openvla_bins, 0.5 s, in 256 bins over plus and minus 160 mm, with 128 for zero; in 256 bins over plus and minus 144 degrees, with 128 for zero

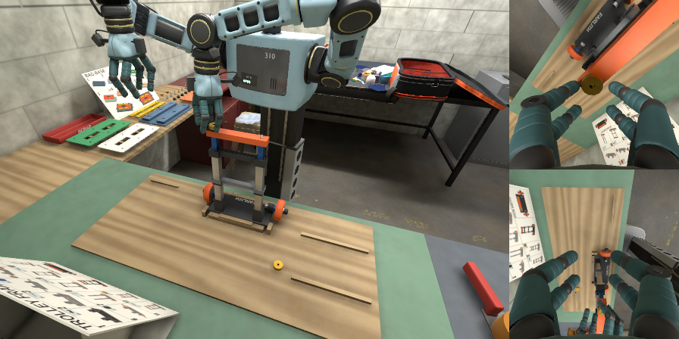R -314 -216 652, -2 80 59, 29 -56 77, 40, tips 18 -28 131, 19 28 131, -19 28 131, -19 -28 131. L -128 -124 660, -10 83 56, 42 54 -73, 36, tips 18 26 131, 19 -26 132, -19 -25 131, -19 25 131. Base. Camera 652, 3 -81 -58

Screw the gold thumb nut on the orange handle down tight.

128 128 128 128 128 128 92 128 128 128 128 128 128 128 128 128 128 128 128 127 128 131 128 130 130 44 128 121 128 128 134 127 128 133 128 128 121 128 128 128 128
